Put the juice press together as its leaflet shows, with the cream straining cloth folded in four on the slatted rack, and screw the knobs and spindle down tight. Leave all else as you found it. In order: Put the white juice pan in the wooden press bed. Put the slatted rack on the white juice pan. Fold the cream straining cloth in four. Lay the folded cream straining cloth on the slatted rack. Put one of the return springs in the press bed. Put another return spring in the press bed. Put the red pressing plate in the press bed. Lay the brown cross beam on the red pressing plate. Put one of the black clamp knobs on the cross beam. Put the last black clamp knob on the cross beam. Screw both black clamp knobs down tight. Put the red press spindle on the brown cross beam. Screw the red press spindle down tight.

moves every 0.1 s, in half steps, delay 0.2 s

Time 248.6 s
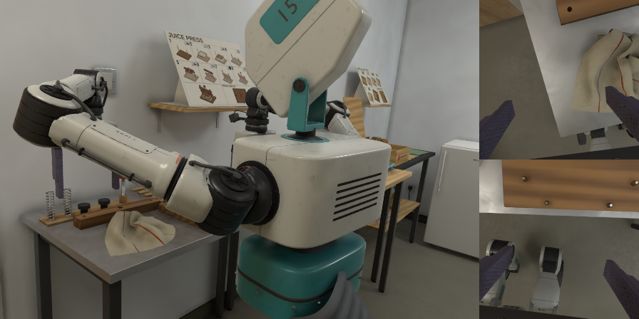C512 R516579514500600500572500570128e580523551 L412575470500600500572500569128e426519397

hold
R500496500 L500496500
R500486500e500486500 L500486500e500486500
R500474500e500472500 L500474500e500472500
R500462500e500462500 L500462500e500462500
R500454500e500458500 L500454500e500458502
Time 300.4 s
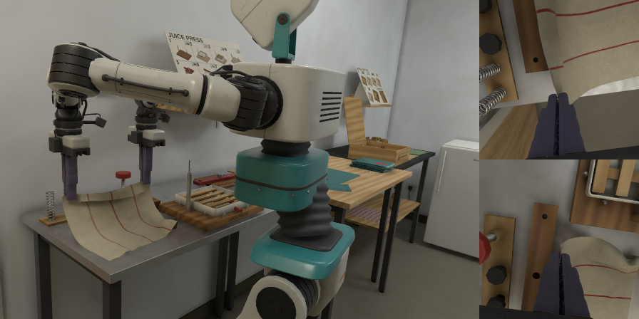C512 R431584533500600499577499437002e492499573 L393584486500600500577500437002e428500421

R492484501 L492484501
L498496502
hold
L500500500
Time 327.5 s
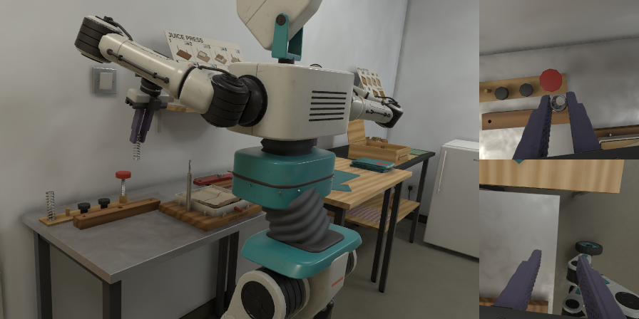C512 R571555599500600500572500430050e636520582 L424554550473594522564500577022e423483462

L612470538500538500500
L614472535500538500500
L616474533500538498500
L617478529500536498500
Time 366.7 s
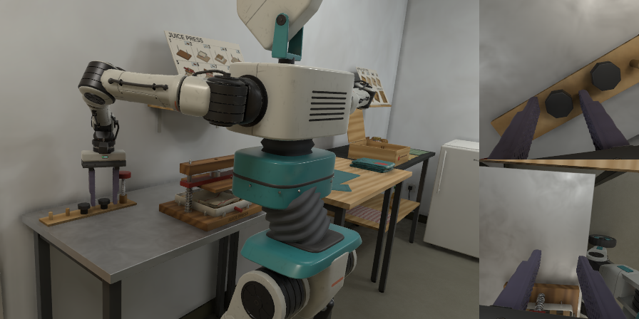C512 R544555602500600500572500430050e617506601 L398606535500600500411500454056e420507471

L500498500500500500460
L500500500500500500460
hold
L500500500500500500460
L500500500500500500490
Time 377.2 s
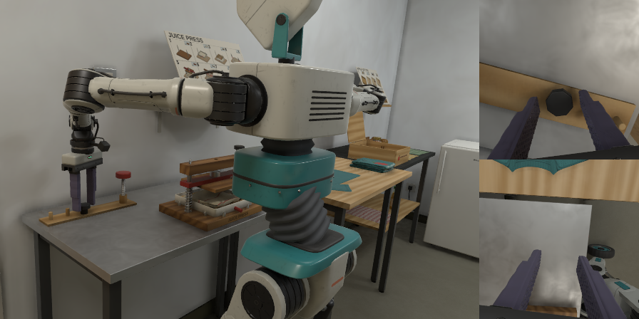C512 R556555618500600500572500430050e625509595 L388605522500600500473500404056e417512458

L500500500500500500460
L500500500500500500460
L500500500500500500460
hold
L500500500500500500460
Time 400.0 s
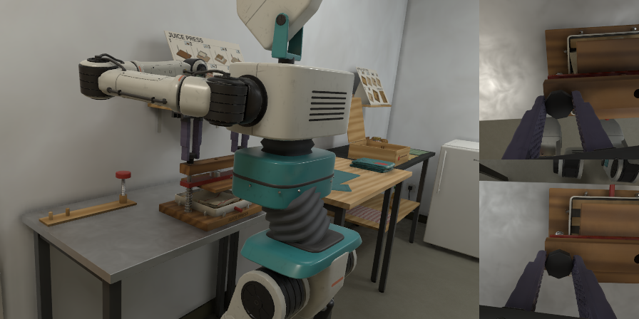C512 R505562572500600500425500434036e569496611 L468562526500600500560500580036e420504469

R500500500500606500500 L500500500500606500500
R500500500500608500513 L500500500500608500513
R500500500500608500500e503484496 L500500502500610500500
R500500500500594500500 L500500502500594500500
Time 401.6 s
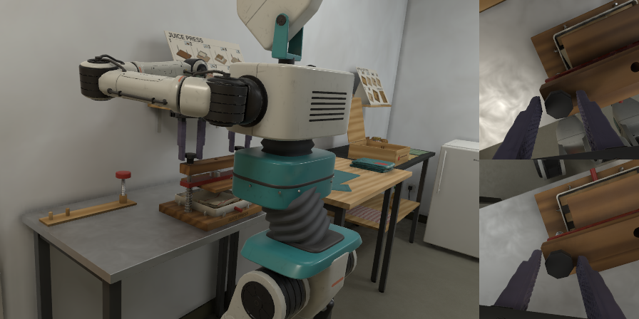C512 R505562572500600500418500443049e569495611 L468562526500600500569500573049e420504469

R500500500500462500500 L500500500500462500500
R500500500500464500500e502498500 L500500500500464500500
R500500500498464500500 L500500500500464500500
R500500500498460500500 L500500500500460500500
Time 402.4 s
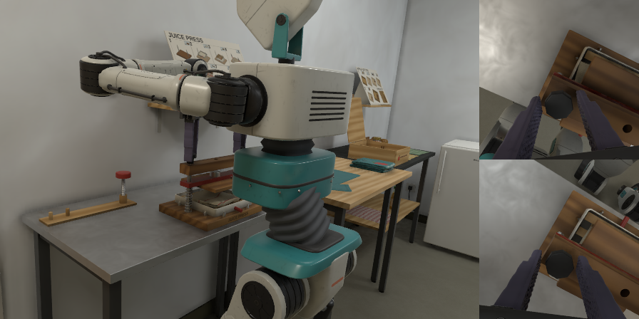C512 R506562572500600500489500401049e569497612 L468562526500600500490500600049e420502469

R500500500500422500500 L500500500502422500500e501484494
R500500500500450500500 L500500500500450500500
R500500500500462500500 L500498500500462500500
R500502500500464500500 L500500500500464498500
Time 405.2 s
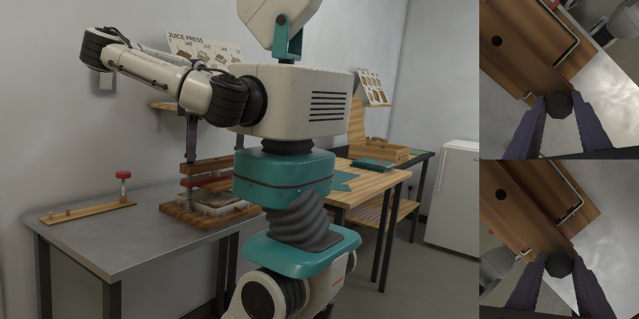C512 R506562572500600500506500600036e568505612 L468562526500600500515500401036e422489467

R500500500500568500500e500488498 L500500500500568500500
R500500500500594500500 L500500500500594500500
R500500502502606500500 L500500500500606500500
R500500502502610500500 L500500500500610500500
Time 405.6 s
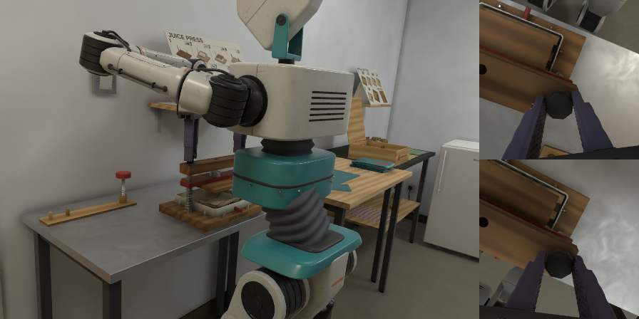C512 R506562572500600500554500584036e568504612 L468562526500600500464500407036e421491467

R500500502500610500500e502488498 L500500500500610500500
R500500502500604500500 L500500500500604500500
R500500502500578500500 L500500500500578500500
R500500502500550500500 L500500500500550500500
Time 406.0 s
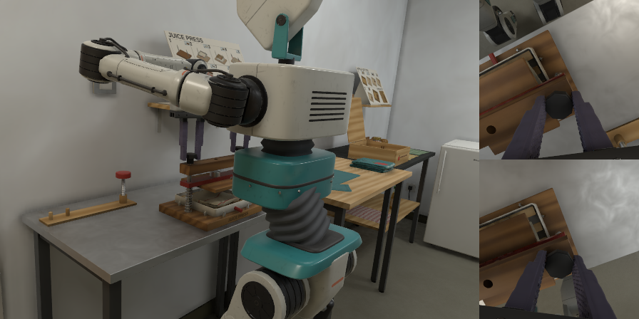C512 R505562572500600500599500517036e569502612 L468562526500600500407500464036e421496468

R500500502500540500500 L500500500500538500500e500498500
R500500502500538498500 L500500500500536500500
R502500502500536498500 L500500500500536500500
R502500502500536500500 L500500500500536500500
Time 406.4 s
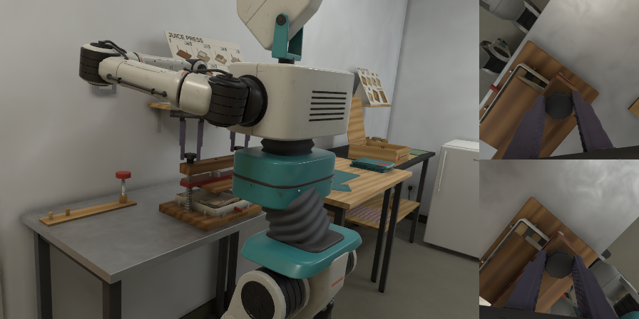C512 R505562572500600500598500482036e569501612 L468562526500600500400500497036e421496468

R502500502500536498500 L500500500500536500500
R502500502502536498500 L500500500500536500500
R502500502500536498500 L500500500500536500500
R502500502500536498500 L500500500500536500500
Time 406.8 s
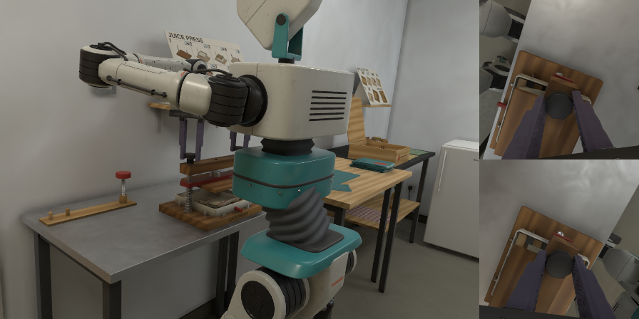C512 R505562572500600500591500458036e569501612 L468562526500600500402500522036e420497468

R502500502500536498500 L500500500500536500500
R502500502500540498500e500488498 L500500500500542500500
R502500502500566498500 L500500500500568500500
R502500500500590498500 L500500500500590500500
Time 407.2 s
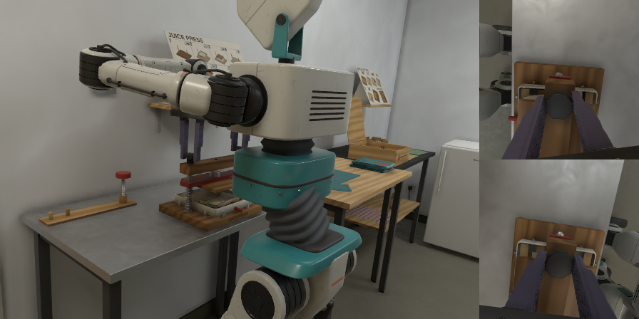C512 R505562572500600500575500434036e569500612 L468562526500600500413500549036e420499468

R502500500500576498500 L500500500500576500500
R502500500500550500500 L500500500500550500500e500500500
R502500500500538500500 L500500500500538500500
R502500500500536500500 L500500500500536500500
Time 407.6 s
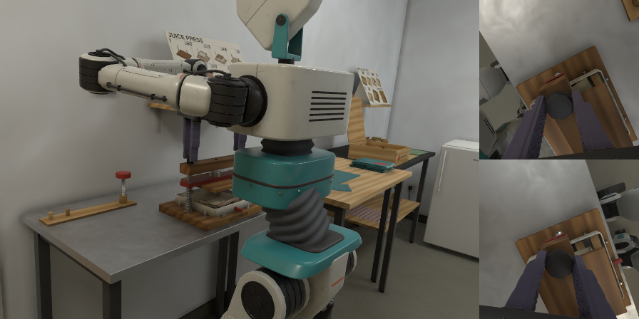C512 R505562572500600500529500404036e569498612 L468562526500600500452500588036e420501469

R502500500500536498500 L500500500500536500500
R502500500500540498500 L500500500500540500500
R502500500500566500500e502490498 L500500500500566500500
R502500500500590500500 L500500500500590500500
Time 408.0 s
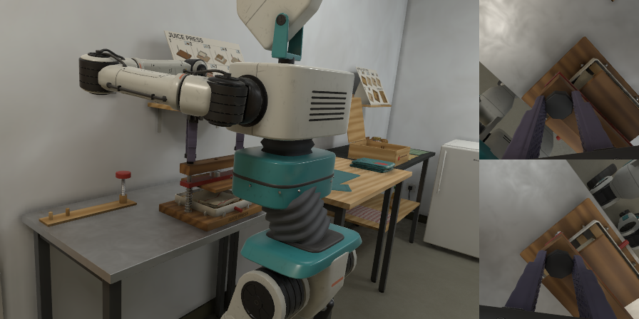C512 R505562572500600500501500400036e569498612 L468562526500600500479500598036e420501469

R502500500500576500500 L500500500500576500500
R502500500500550500500 L500500500500550500500
R502500500500538500500 L500500500500538500500
R502500500500536500500 L500500500500536500500
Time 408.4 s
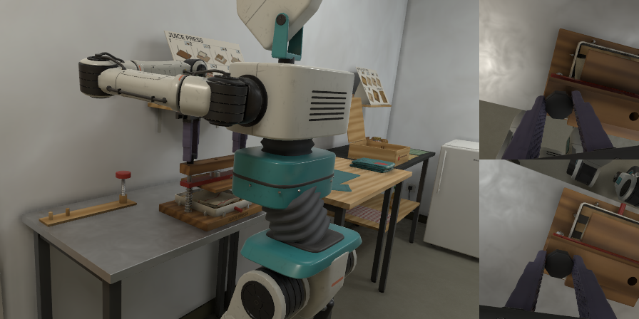C512 R505562572500600500445500416036e569496611 L468562526500600500537500593036e420504469

R502500500500536500500 L500500500500536500500
R502500500500542500500e504490499 L500500500500542500500
R502500500500568500500 L500500500500568500500
R502500500500590500500 L500500500500590500500e502500502
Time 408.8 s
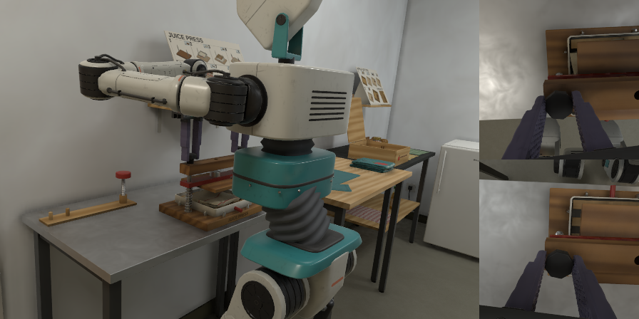C512 R505562572500600500426500433036e569496611 L468562526500600500559500581036e420505469

R500500500498576500500 L500500500500574500500
R500500500500550500500 L500500500500550500500
R500500500500538500500 L500500500500540500500
R500500500500536500500 L500500500500536500500
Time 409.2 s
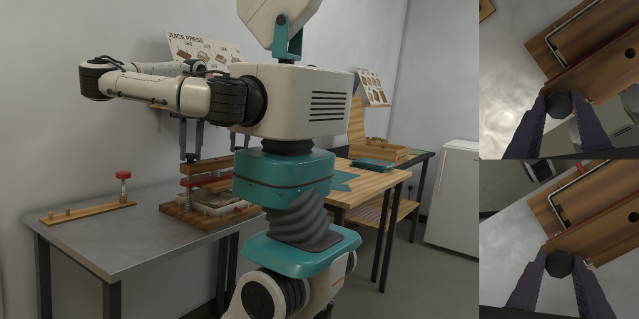C512 R505562572500600500401500486036e569494611 L468562526500600500594500534036e420505469

R500500500500536500500 L500500500500536500500
R500500500500536500513 L500500500500536500513
R500500500500536500500e502490498 L500500500500536500500
R500500500500536500500 L500500500500536500500
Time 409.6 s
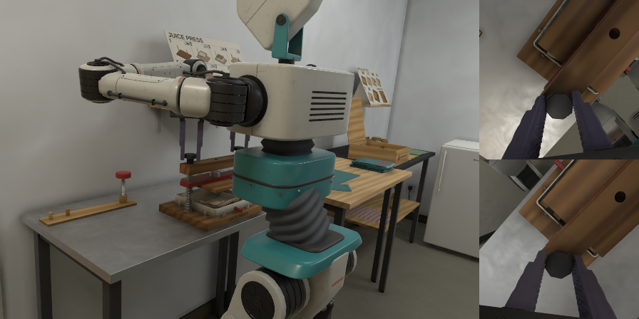C512 R505562572500600500401500514036e569493611 L468562526500600500600500506036e420506470

R500500500500536500500 L500500500500536500500
R500500500500534500500 L500500500500536500500
R500500500500534500500 L500500500500534500500
R500500498500534500500 L500500500500532500500
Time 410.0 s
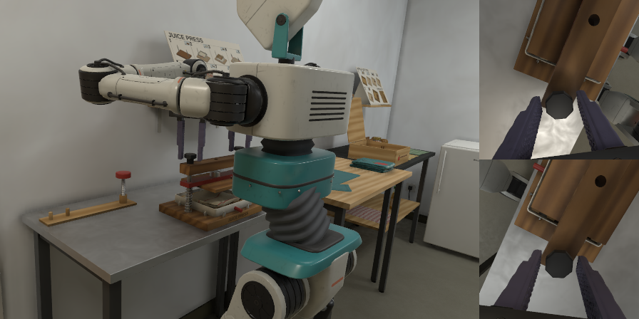C512 R505562572500600500409500541049e570492610 L468562526500600500598500478049e420507470

R500500500500520500500 L500500500500520500500
R500500500500506500500
hold
hold
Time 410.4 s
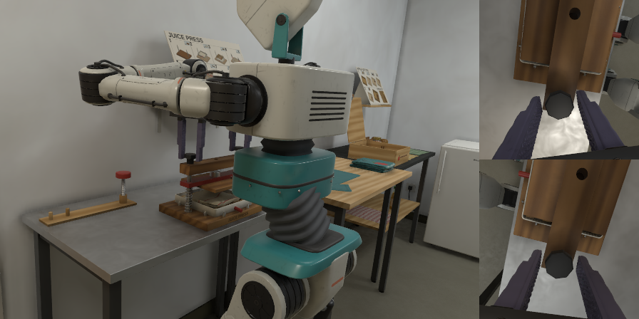C512 R505562572500600500417500555049e570491610 L468562526500600500593500463049e420508470

R500500500500452500500 L500500500500454500500
R500500500500406500500 L500500500500406500500
R500500500500392500500e500508502 L500500500500392500500
R500500500500390500500 L500500500500390500500
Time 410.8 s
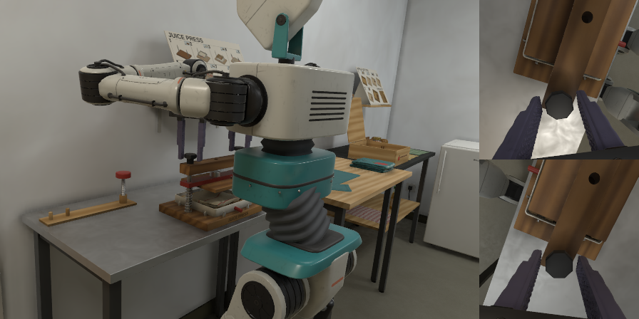C512 R505562572500600500403500523049e570493611 L468562526500600500600500498049e420507470

R500500500500390500500 L500500498500390500500e501482496
R500500502500392500500 L500500500500390500500
R500500500500392500500e500506502 L500500500500390500500
R500500500500390500500 L500500500500392500500
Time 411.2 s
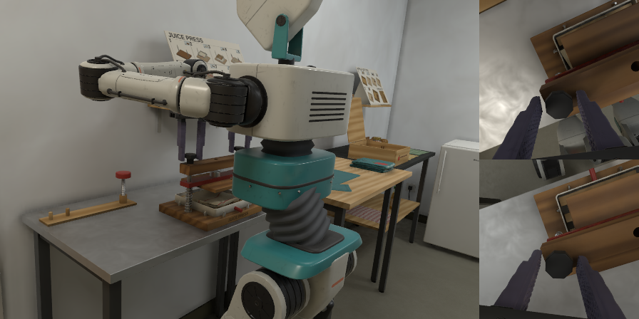C512 R505562572500600500413500451049e569494611 L468562526500600500575500566049e420505469

R500500500500390500500 L500500500500392500500
R500500500500390500500 L502500500500390498500
R500500500500390500500e500508502 L502500500500390498500
R500500500500390500500 L500500500500392500500
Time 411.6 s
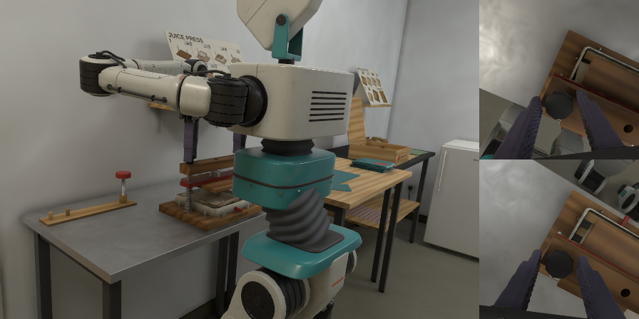C512 R505562572500600500479500402049e569497612 L468562526500600500501500600049e420502469

R500500500500392500500 L498500500500392500500
R500502500500392500500 L500500500500390500500
R500500500500390500500e500506500 L500500500500390500500e503478496
R502500500500390500500 L500500500500390500500
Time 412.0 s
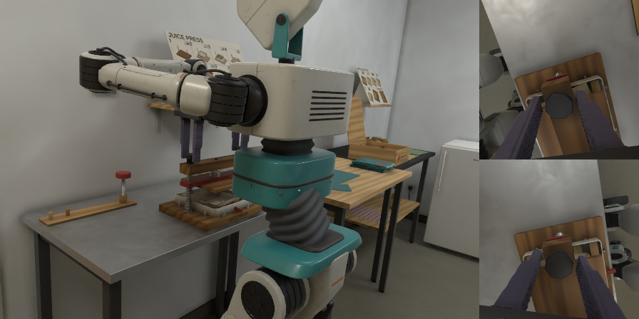C512 R505562572500600500559500419049e569499612 L468562526500600500426500567049e420500469

R500500500500392500500 L500498500500390500500
R500500500500392498500 L500500500500392500500
R500500500500390498500e494502499 L500500500500392500500
R500500500500390500500 L500500500500390500500
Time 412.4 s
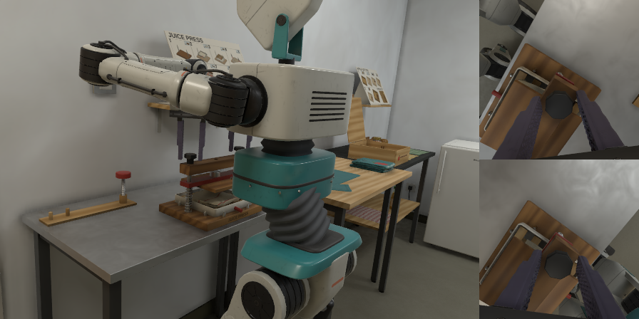C512 R506562572500600500600500490049e569501612 L468562526500600500401500489049e421496468

R500500500500390500500 L500500500500390500500
R500500500500390500500 L500500500500390500500
R500500500500392500500 L500500500500390502500
R500500500500392500460e498504500 L500500500500392502460e506476501
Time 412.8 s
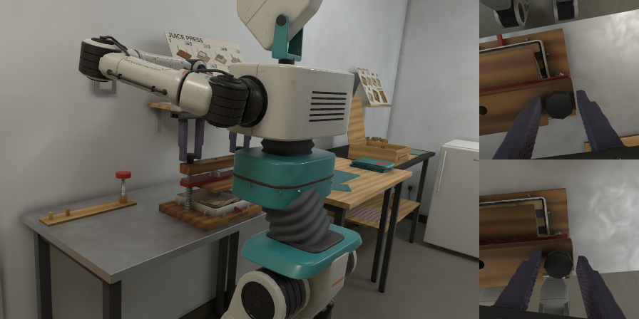C512 R506562572500600500565500576049e568504612 L468562526500600500452500412049e421493467

R500500500500390500460 L502500500500392500460
R500500500500406500460 L500500500500406498460
R500500500500484500500 L500500500500484500500
R500500500500568500500e500488498 L500500500500568500460
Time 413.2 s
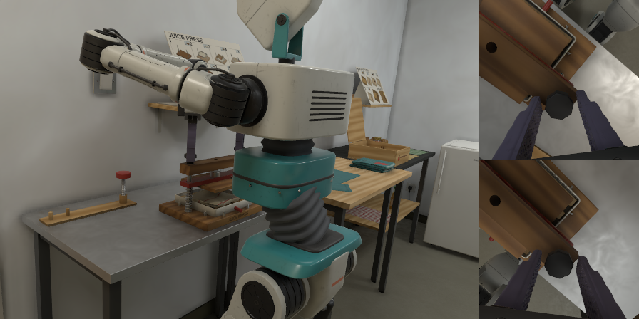C512 R506562572500600500492500600049e568506613 L468562526500600500529500404044e422489467

R500500500500604500463 L500500500500606500490
R500500500500610500500 L500500500500612500490
R500500502500610500500 L500500500500610500490
R500500502500610498500 L500500500500610500500e498510502
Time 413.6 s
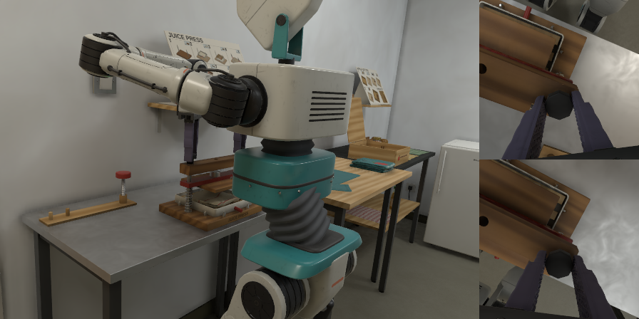C512 R506562572500600500555500584036e568504612 L468562526500600500463500407036e421493467

R500500502500612498500 L500500500500610500500
R500500502502612500500e500486498 L500500500500610500500
R500500502502610500500 L500500500500612500500
R500500502500610498500 L500500500500612500500
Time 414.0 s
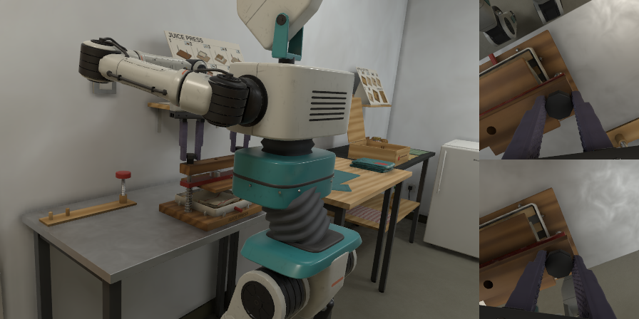C512 R505562572500600499597500524036e568503612 L468562526500600500410500456036e421495468

R502500502500610500500 L500500500500610500500
R502500502500610500500e502486498 L500500500500610500500e500508502
R502500502500610498500 L500500500500610500500
R502500502500610498500 L500500500500610500500
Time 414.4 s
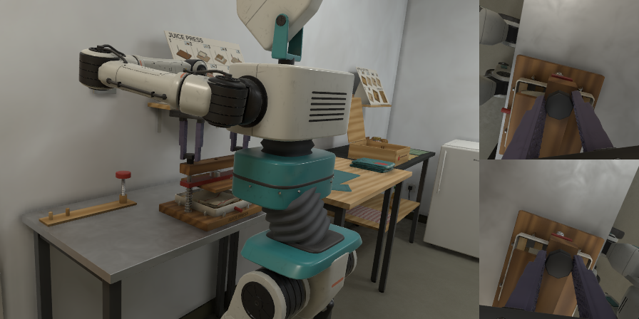C512 R505562572500600500576500435036e569500612 L468562526500600500413500549036e420499468

R502500502500610500500 L500500500500612500500
R502500500500610500500e504486499 L500500500500612500500
R502500500500612498500 L500500500500610500500
R502500500500610498500 L500500500500610500500
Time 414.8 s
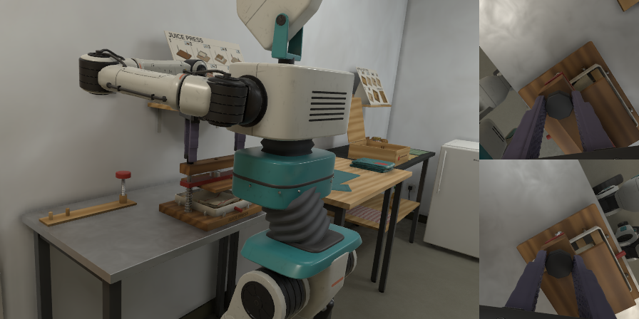C512 R505562572499600500512500401036e569499612 L468562526500600500470500595036e420501469

R502500500500610500500 L500500500500610500500e500508502
R502500500500610500500 L500500500500610500500
R502500500500610500500e501486496 L500500500500610500500
R502500500500610500500 L500500500500610500500
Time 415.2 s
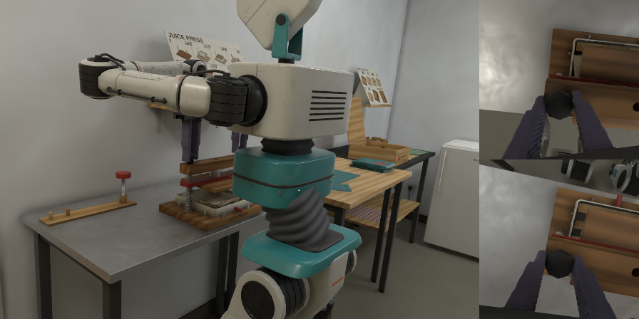C512 R505562572500600500433500426036e569496611 L468562526500600500551500586036e420504469

R502500500500610500500 L500500500500612500500
R500500500500612500513 L500500500500612500513
R500500500500614500500e503484496 L500500500500610500500e500504500
R500500500500598500500 L500500500500594500500
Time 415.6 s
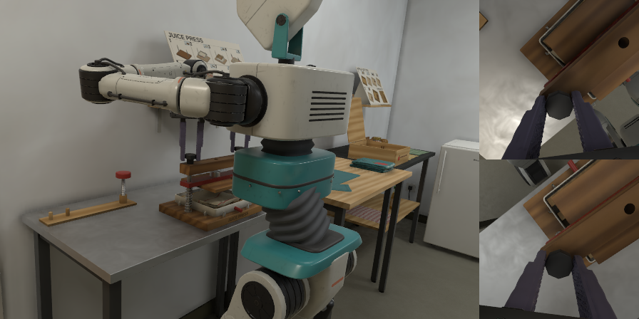C512 R505562572500600500400500500037e569494611 L468562526500600500599500517036e420507470

R500500500500518500500 L500500500500516500500
R500502500500434500500 L500500500500432500500
R500500500500398500500 L500500500500396500500
R500500500500390500500e500508502 L500500500500392500500
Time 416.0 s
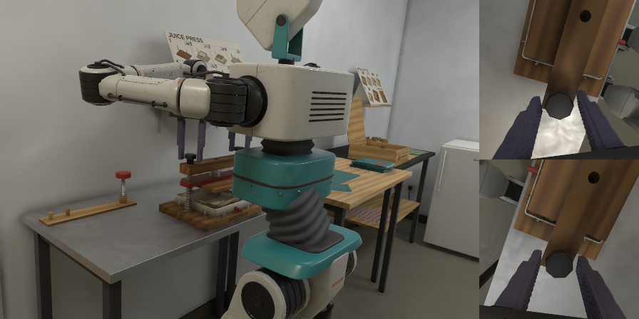C512 R506562572500600500403500526049e570493611 L468562526500600500600500493049e420507470

R500500500500390500500 L500500500500392500500
R500500500500392500500 L500500500500390500500e500486498
R500500500500392500500 L500500500500390500500
R500500500500390500500 L500500500500390500500
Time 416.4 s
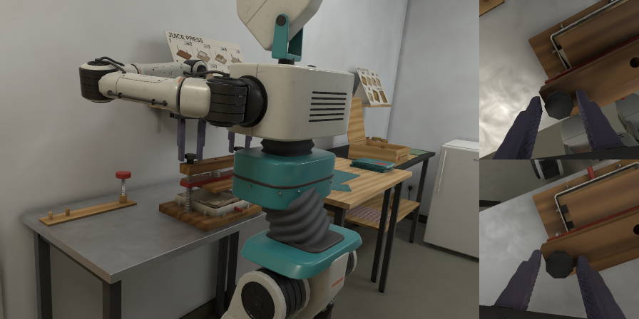C512 R506562572500600500416500445049e569495611 L468562526500600500572500570049e420505470

R500500500500390500500 L500500500500390500500
R500500500500390500500e500506500 L500498500500390500500e499484496
R500500500500390500500 L500500500500390500500
R500500500500392500500 L500500500502392500500
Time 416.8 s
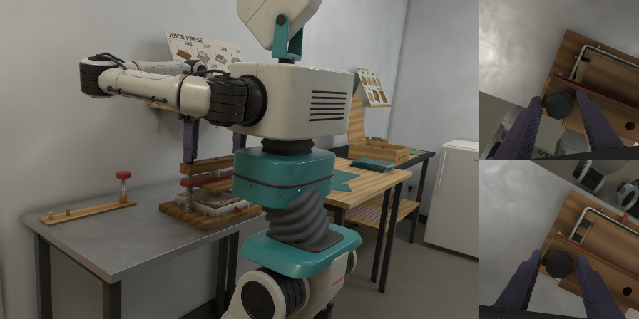C512 R506562572500600500486500401049e569497612 L468562526500600500495500600049e420502469

R500500500500392500500 L500500500502392500500
R500500500500390500500e502508502 L502500500500390500500
R500500500500390500500 L502500500500390500500
R500500500500390500500 L500500500500392500500e501480494
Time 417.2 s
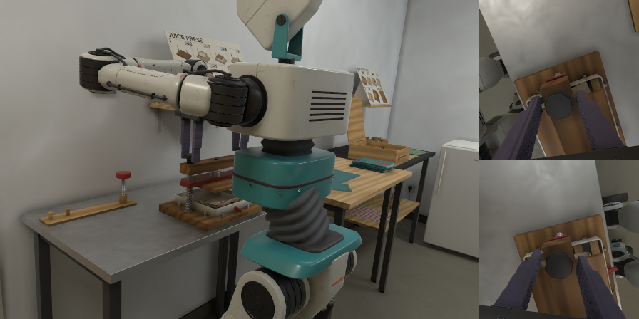C512 R506562572500600500556500417049e569499612 L468562526500600500429500570049e420501469

R500500500500390498500 L498500500500392500500
R500500500500392498500e498506502 L500498500500390500500
R500500500500392500500 L500500500500390500500
R500500500500390500500 L500500500500390500500
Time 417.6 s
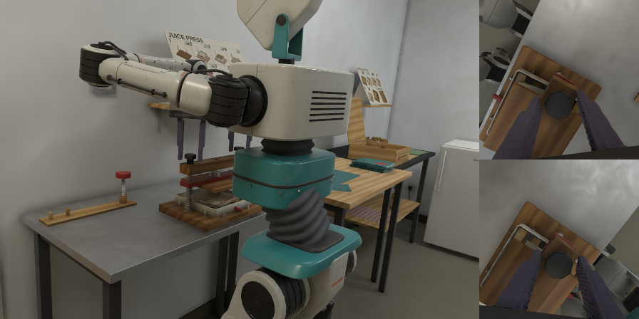C512 R506562572500600500599500487049e568501612 L468562526500600500400500494049e421497468

R500500500500390500500 L500500500500390500500
R500502500500392500500e498506500 L500500500500392500500
R500500500500392500500 L500500500500392500500
R500500500500390500460 L500500500500390502460
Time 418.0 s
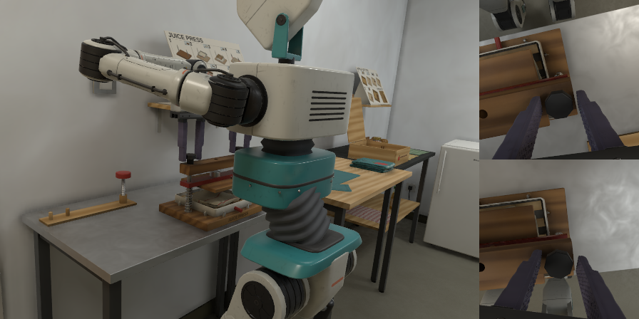C512 R506562572500600500568500573049e568504612 L468562526500600500447500415049e421493467

R500500500500390500460e496504499 L500500500500390500460e506478499
R500500500500398500460 L500500500500398500460
R500500500500438500500 L500500500500438500461
R500500500502478500462 L502500500500480500500
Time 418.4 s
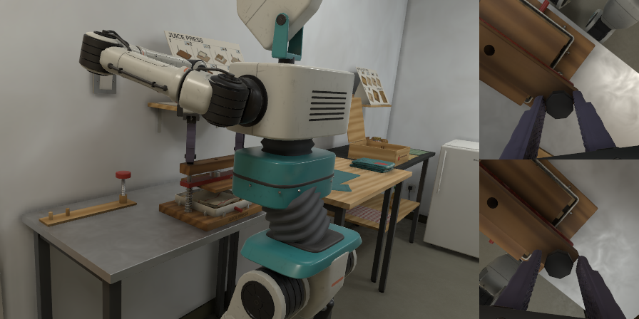C512 R506562572500600499493501600037e568505613 L468562526500600500527500404037e422489467

R500500500500502500500 L500500500500502500500
hold
hold
hold
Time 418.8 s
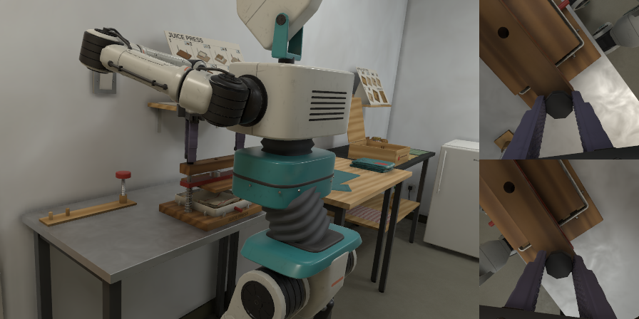C512 R505562572500600499486501599036e568506613 L468562526500600500533500406036e422489467

hold
L500500500500548500500
L500500500500594500500
L500500500500606500500
L500500500500608500500
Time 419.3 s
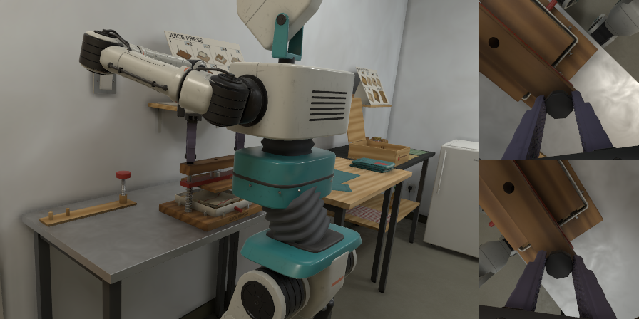C512 R505562572500600499486501599036e568506613 L468562526500600500508500400036e422490467

L500500500500608500500
L500500500500608500500e498512502
L500500500500610498500
R500500500500500500500 L500500500500490500500
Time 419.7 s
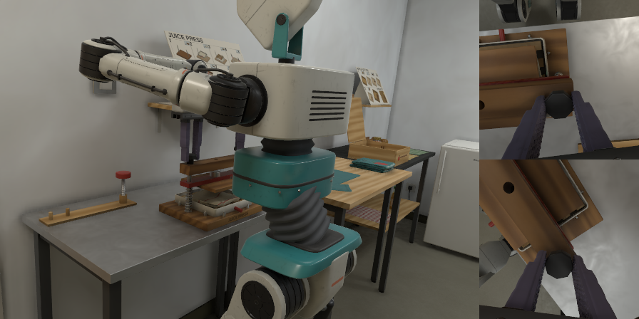C512 R505562572500600499486501599036e568506613 L468562526500600500433500426036e421494468

hold
hold
hold
hold
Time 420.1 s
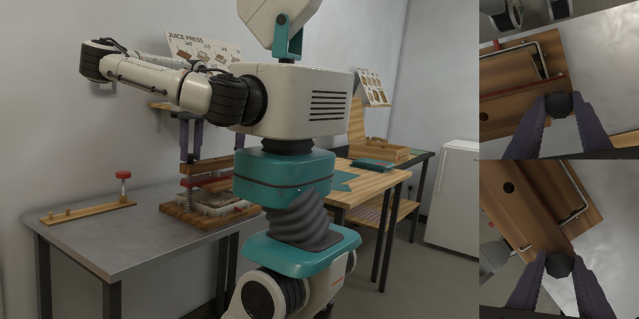C512 R505562572500600499486501599036e568506613 L468562526500600500428500430036e421495468

R500500500500514500500 L500500500500514500500
R500500500500528500500 L500500500500528500500
R500500500500536500500 L500500500500536500500
R500500500500538500500 L500500500500538500500
R500500500500538500500 L500500498500538500500
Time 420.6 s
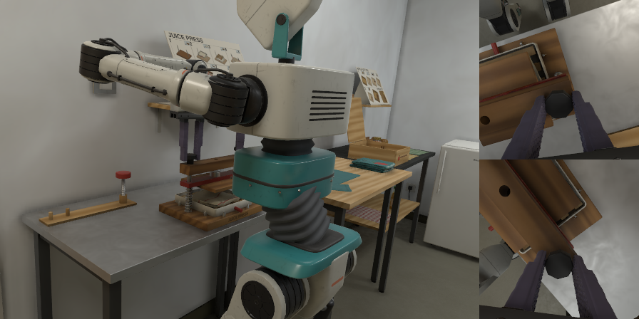C512 R505562572500600499495501600037e568506613 L468562526500600500423500437037e421495468

R500500500500538500500 L500500498500538500500
R500500500500538500500 L500500500500538500500
R500500500500534500500 L500500500500534500500
R500500500500522500500 L500502500500522500500
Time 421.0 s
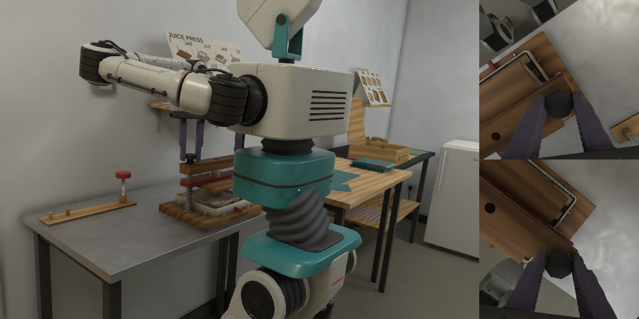C512 R505562572499600500521500598037e568505613 L468562526500600500409500459037e421496468

hold
hold
R500498500498504500519 L500500498500504500519
L500498498
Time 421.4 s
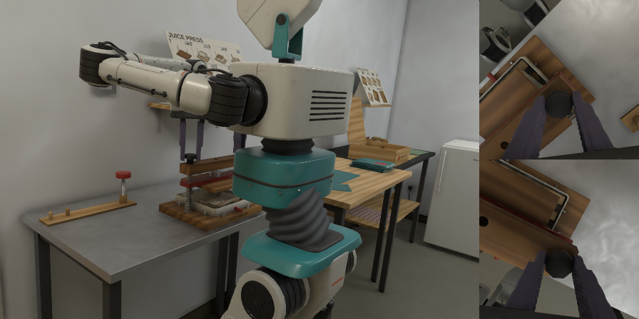C512 R505562572499600500536500593036e568505613 L468562526500600500404500473037e420497468

R500496500500502500500 L500496498
R500490500 L500490500
R500472498 L500464500
R506454503500502500495 L492444503500504500520
